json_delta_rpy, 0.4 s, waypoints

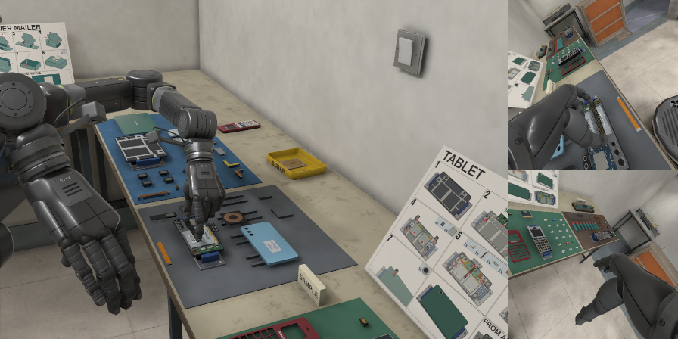R 431 -325 253, 0 0 -100, 88 -48 0, 96, tips 15 -12 123, 21 106 124, 4 106 125, -13 107 122, -28 104 102. L 442 132 57, -15 -9 -98, -50 87 -1, 49, tips 15 -4 125, 15 -90 125, 7 -45 63, -10 -43 56, -22 -42 50. Base. Camera 675 -837 647, -10 90 -42, 99 11 2

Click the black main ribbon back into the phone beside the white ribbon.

{"right": {"position": {"x": 0.3, "y": 0.1, "z": -0.1}}, "left": {"position": {"x": 20.5, "y": 11.9, "z": -9.5}, "rotation": {"roll": 0.1, "pitch": -0.1, "yaw": 0.0}, "grip": 0.35, "thumb": {"thumb_x": 0.4, "thumb_y": -16.8, "thumb_z": -0.4}, "index": {"index_x": 1.3, "index_y": 16.3, "index_z": -0.4}, "middle": {"middle_x": 0.0, "middle_y": 0.0, "middle_z": -0.1}, "ring": {"ring_x": -0.1, "ring_y": -0.3, "ring_z": -0.1}, "little": {"little_x": 0.8, "little_y": 0.8, "little_z": 0.8}}, "base": {"forward": 0.1, "left": 0.1, "turn_left": 0.0}}
